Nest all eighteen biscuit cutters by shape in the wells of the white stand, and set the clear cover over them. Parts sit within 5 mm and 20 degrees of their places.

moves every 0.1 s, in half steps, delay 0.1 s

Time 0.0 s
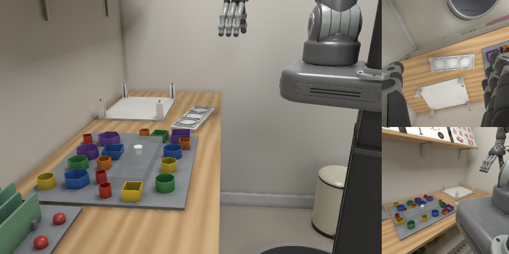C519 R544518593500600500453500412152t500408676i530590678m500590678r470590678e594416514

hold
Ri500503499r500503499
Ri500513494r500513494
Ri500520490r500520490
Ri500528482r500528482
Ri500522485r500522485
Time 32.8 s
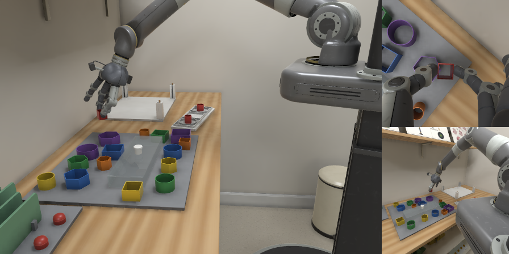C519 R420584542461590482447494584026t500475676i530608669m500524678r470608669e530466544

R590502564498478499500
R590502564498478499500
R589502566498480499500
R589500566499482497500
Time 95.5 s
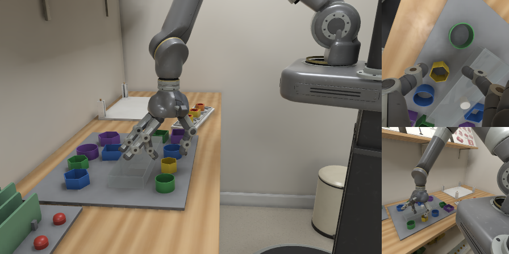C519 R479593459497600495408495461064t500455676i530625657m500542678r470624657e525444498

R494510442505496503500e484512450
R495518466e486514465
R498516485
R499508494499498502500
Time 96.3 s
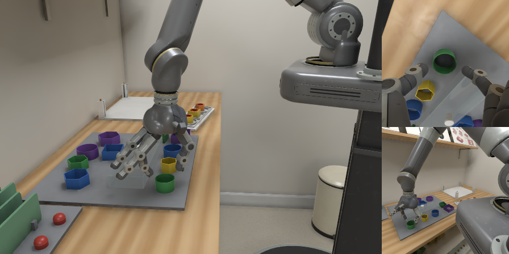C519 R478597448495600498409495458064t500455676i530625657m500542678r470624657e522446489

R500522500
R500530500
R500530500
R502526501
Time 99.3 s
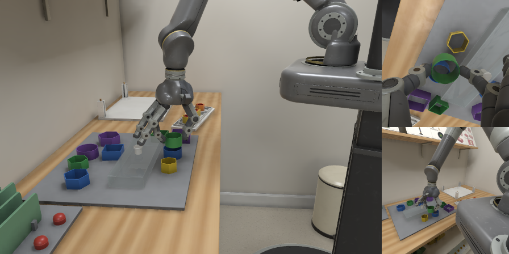C519 R483589492495600498406495466050t500463676i530609670m500535678r470608669e538437517

R513500610501506498500i500501499
R514500608501506498500i500499500
R512500607502506501500
R514500608502508501500
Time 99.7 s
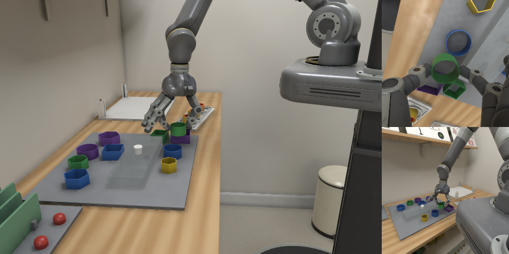C519 R486589516495600498405495470050t500463676i530608669m500535678r470608669e545438529

R514500608
R512500607500506500500
R512500607500506500500
R514500608501506498500
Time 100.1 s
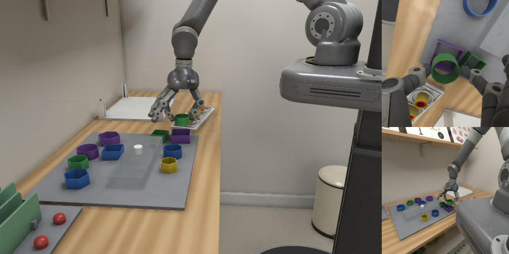C519 R489589537495600498404495474050t500463676i530607669m500535678r470608669e550440538

R514500608501506498500e534522550
R512500607502506501500
R513502606502506501500
R512506593500506500500
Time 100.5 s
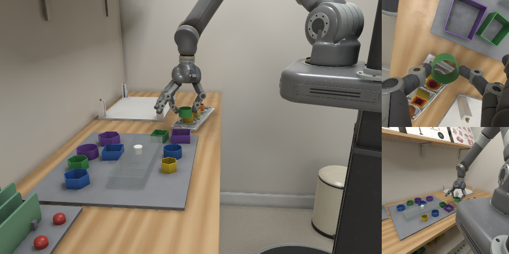C519 R492589564495600499402495479050t500463676i530608669m500535678r470608669e559446551

R508510576500504500500
R504514550502504501500
R504518524
R502512508
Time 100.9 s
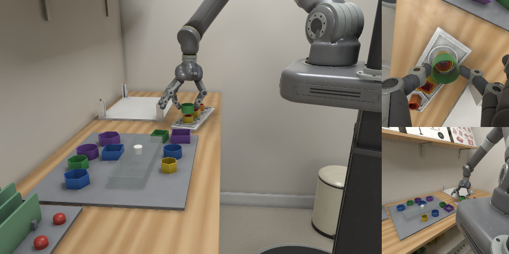C519 R494592578495600499402495482050t500463676i530608669m500535678r470608669e561451556

R501506503
hold
hold
R498504499501500503500
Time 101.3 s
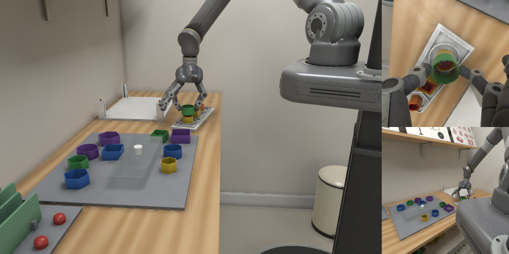C519 R494593579495600499402495482050t500463676i530608669m500535678r470608669e560451557

R498512499500500504500
R500518500
R500520500
R500524500
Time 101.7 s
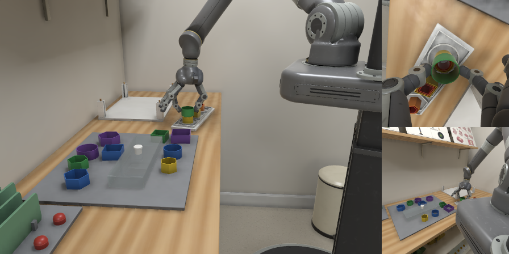C519 R494596579493600499402493482050t500463676i530608669m500535678r470608669e560453558

R500526500
R500526500
R500522500
R501516498
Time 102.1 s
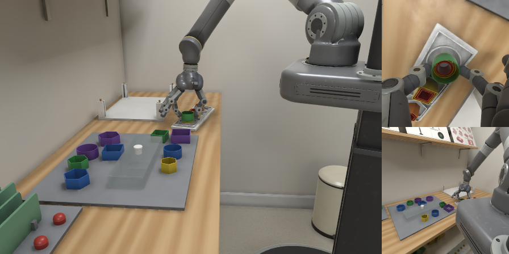C519 R494602579493600499402493482050t500463676i530608669m500535678r470608669e558457559

R500510500
hold
hold
R500500500
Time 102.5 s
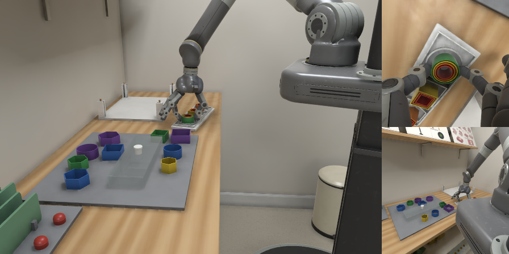C519 R494604579493600499402493482051t500462676i530608669m500536678r470608669e557457560

hold
Rt500503500m500495499
Rt500501500m500498500
Rt500499500m500501500
Rt500498500m500502500
Rt500496500m500503500
Rt500495500m500504500
Rt500491500i500508495m500509500r500508495
Ri500512492r500512491
Rt500493500i500513491r500513490
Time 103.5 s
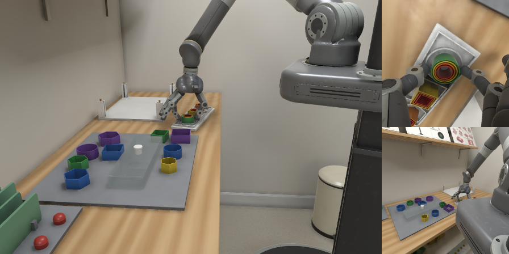C519 R494604579493600499402493482060t500458676i530609668m500541679r470609669e557457560

Rt500493500i500509493r500509492
Rt500497500i500506495r500506495
Ri500504497
R500498500r500502498
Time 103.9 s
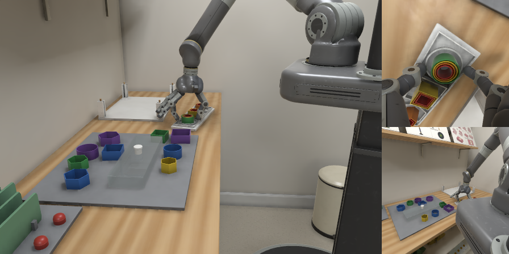C519 R494604579493600499402493482072t500451676i530623658m500546678r470623658e557457560

R500482500
R500464496500498500500
R498454477500486500500
R493454455500474500500t500501500r500501500
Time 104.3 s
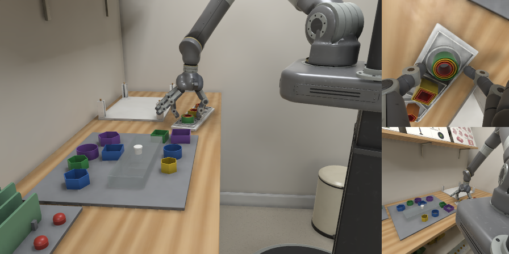C519 R494599578493600499402493480072t500451676i530625657m500546678r470624657e560453557

R489468436500468500500
R487484423499464497500
R486496418499462497500e486490484
R486498418500464500500e484492485
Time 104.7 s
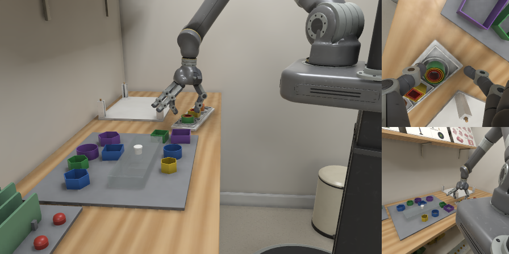C519 R491593564494600498411493456071t500451676i530625657m500546678r470625656e558448553

R487500416500464500500e480492483
R485500415498464499500
R485500415498462499500
R486500418501464498500
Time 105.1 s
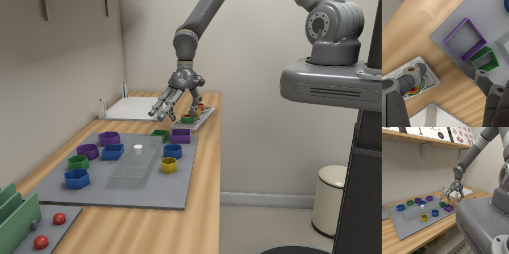C519 R489593547495600496424493435071t500451676i530625657m500546678r470625657e555447550

R487500416501464498500
R485500415500464500500
R487500416500464500500
R486500418500462500500
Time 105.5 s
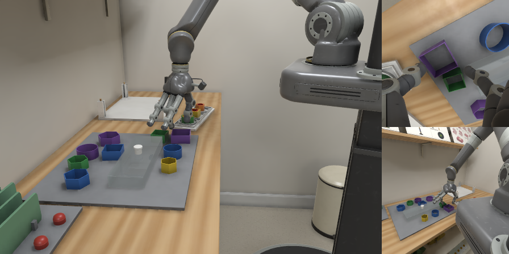C519 R486593526497600496448494415071t500452676i530625657m500546678r470625657e546446542

R487500416498462499500
R487502416498464499500
R488504421500466500500
R488510429500468500500e468516480
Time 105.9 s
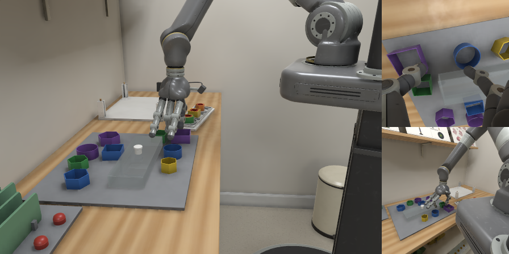C519 R483593510498600495471494404071t500452676i530625657m500546678r470625657e541447538

R492516450500476500500e471520489
R496520473500484500500
R499512490500492500500
hold
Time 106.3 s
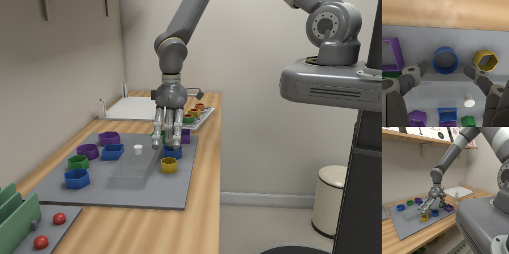C519 R481597498500600495491495401071t500452676i530625657m500546678r470625657e534450534

R499500502
hold
hold
hold
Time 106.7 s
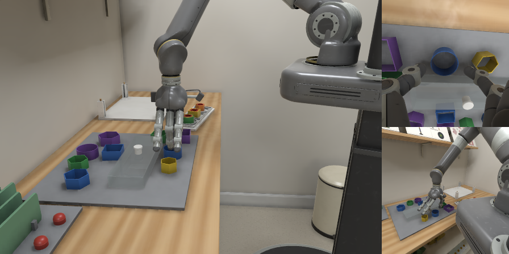C519 R481597499500600495491495401071t500452676i530625657m500546678r470625657e534451534

R500510500
R500522500
R500530500
R500530500
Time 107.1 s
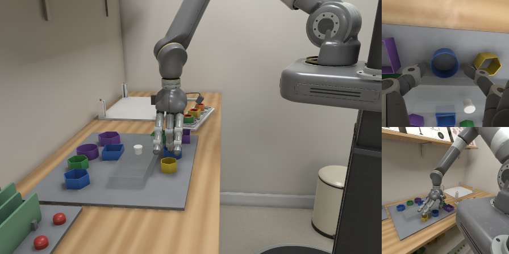C519 R481601499500600495491495401071t500452676i530625657m500546678r470625657e532453534

R500524500
R501518498
hold
R502502501
